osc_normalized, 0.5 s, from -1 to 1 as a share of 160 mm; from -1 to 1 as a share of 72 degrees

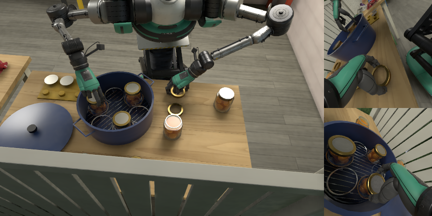R 413 -349 109, 0 -6 -100, 90 43 -3, 70, tips 16 4 124, 24 88 125, 6 89 126, -10 43 56, -22 42 51. L 349 28 16, -1 0 -100, -6 100 0, 70, tips 15 -4 124, 24 -89 126, 7 -89 125, -10 -40 66, -22 -39 60. Base. Camera 1051 -174 854, -58 10 -81, 15 99 2

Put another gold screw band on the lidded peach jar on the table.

[0.003, 0.000, -0.002, 0.000, 0.000, 0.000, -0.77, 0.000, -0.052, -0.001, 0.000, 0.055, 0.000, -0.001, 0.044, 0.001, 0.001, -0.015, 0.023, 0.004, -0.014, 0.033, 0.000, 0.000, 0.000, 0.000, 0.000, 0.000, -0.11, 0.001, -0.053, 0.000, 0.001, 0.013, 0.000, 0.000, 0.024, -0.002, 0.000, -0.001, -0.029, 0.006, -0.006, -0.021, 0.000, 0.000, 0.000]
